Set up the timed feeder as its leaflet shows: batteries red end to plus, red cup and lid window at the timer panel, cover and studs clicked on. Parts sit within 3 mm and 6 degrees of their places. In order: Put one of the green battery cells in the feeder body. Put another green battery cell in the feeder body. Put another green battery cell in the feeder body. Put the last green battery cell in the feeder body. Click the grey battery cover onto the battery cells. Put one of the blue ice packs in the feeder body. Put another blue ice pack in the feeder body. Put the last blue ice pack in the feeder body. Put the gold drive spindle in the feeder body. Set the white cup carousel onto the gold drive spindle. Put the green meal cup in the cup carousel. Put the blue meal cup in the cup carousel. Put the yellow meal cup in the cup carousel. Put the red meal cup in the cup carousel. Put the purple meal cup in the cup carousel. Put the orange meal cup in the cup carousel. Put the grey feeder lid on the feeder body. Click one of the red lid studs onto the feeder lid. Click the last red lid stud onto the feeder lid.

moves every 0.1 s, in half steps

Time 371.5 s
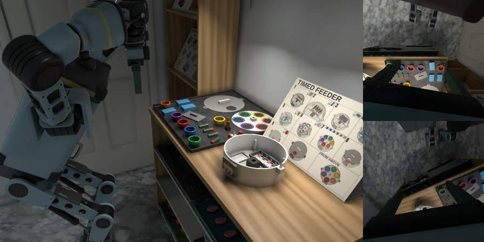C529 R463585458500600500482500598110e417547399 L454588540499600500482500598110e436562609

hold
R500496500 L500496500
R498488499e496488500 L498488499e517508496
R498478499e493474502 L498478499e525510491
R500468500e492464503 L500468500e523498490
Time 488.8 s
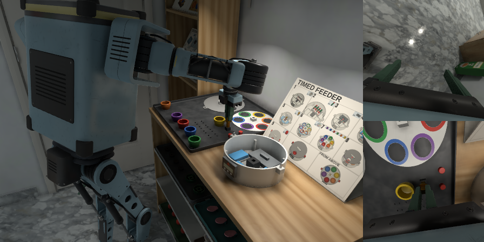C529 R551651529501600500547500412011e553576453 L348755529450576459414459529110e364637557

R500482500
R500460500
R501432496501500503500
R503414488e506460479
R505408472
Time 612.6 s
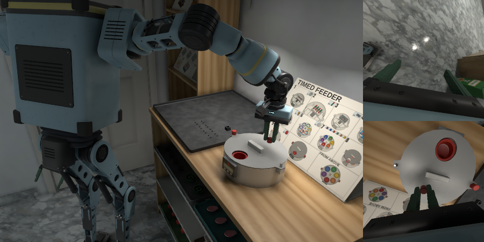C529 R576636453500600500414500552017e512537443 L315755536463576447409459505110e323637567

R515502413498496499500
R512502427
R511502440500498500500
R508502452
R506502468
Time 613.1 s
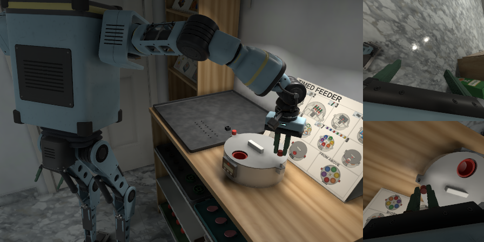C529 R579637436501600500413500550017e511543440 L315755536463576447409459505110e323637567

R504500480
R503500488
hold
hold
hold
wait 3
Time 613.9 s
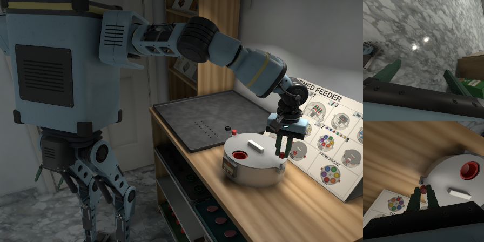C529 R580637434501600500413501550017e511545440 L315755536463576447409459505110e323637567

R500510494504498501500
R500520489506498502500
R501522492506500502500
R500516496
R500508500
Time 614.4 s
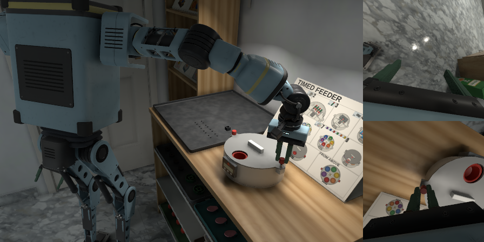C529 R580641433499600503413498549017e512549440 L315755536463576447409459505110e323637567

R500502500
hold
hold
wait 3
R500506500503500499500
R500512500
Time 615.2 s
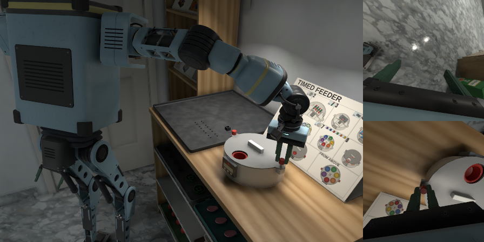C529 R580642433500600504413498549017e512550440 L315755536463576447409459505110e323637567

R501514498
R500516500
R500516500
R499516497
R499514497
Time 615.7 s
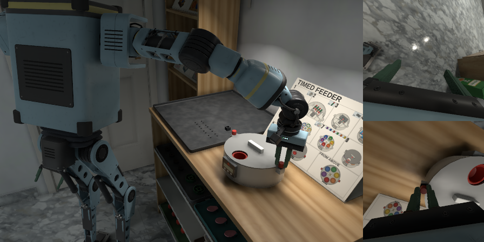C529 R580645433500600505413498549017e513553440 L314755536463576447409459505110e323637567

R499518497
R499522497
R499526497
hold
hold
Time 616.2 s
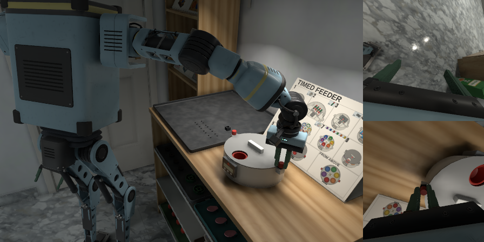C529 R580646433501600505413498550017e513554440 L314755536463576447409459505110e323637567

hold
R499512497
R499506497
R499500497
R499496497
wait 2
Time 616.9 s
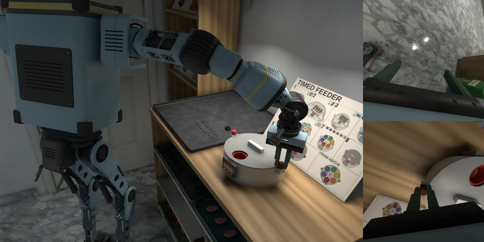C529 R580646433500600505413498549017e513553440 L315755536463576447409459505110e323637567

hold
R499498497
R499500497500500500510
R499500497500500500509
R500500500
hold
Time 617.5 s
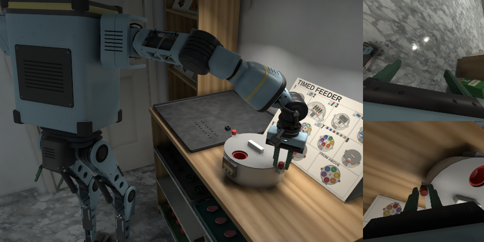C529 R580646432500600505413498549026e513553440 L315755536463576447409459505110e323637567

R501498503
R500482500
R500460500
R499434504
R496414511500500500516
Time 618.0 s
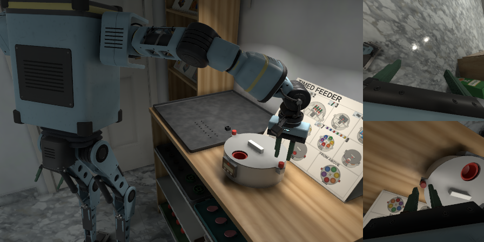C529 R580635433500600505413498549026e511548439 L315755536463576447409459505110e323637567

R486418535
R477432560500500500531
R470454570
R470470570502500501512e481452505
R476480561
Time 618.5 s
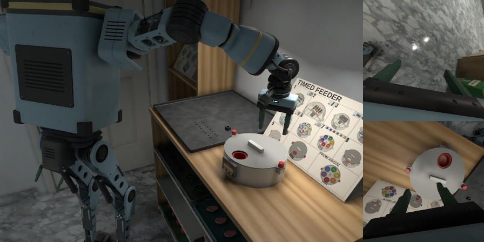C529 R572621449500600504413498549066e504532438 L314755536463576447409459505110e323637567

R479486548502500501504
R485490533
R491494522
R496496511
hold
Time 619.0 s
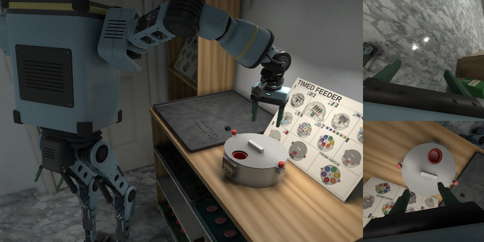C529 R569619455500600505413498549070e502527439 L315755536463576447409459505110e323637568

hold
hold
hold
hold
hold
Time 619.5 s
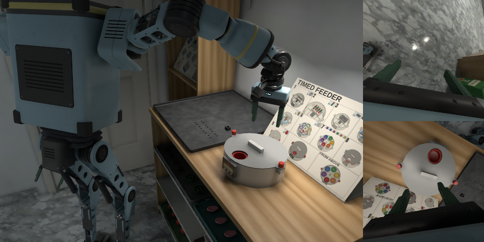C529 R569619455500600505413498549070e502527439 L315755536463576447409459505110e323637568

hold
hold
hold
hold
hold
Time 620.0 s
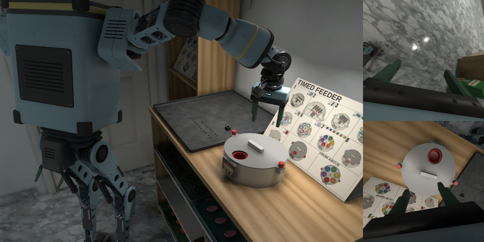C529 R569619455500600505413497549070e502527439 L315755536463576447409459505110e323637568

done
